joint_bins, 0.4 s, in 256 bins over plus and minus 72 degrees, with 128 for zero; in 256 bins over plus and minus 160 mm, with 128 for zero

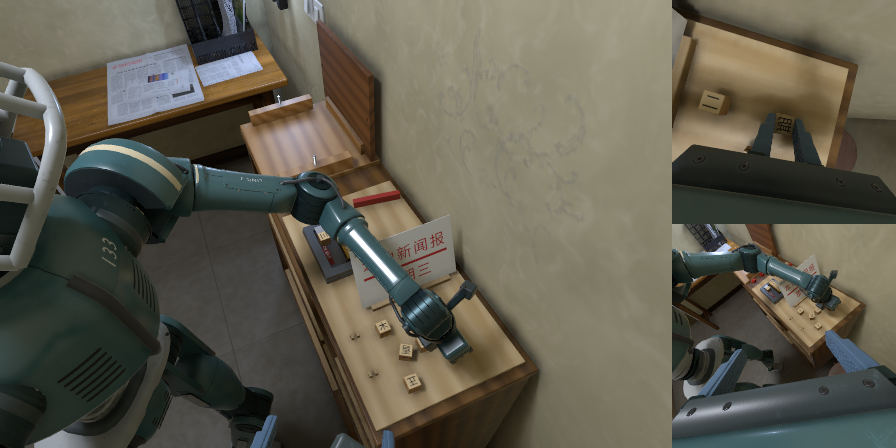R joints 71 42 -41 101 -65 89 -28, 429 -96 1230, -10 76 -64, 99 5 -10, 110. L joints 62 27 -78 73 -138 78 84, 600 210 876, 35 24 -90, 56 -83 0, 25. Torso joints 471. Base. Camera 497 -215 1697, -18 65 -74, 98 17 -8

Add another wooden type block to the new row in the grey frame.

128 128 128 128 128 128 128 255 131 130 129 133 130 133 128 0 128 128 128 128
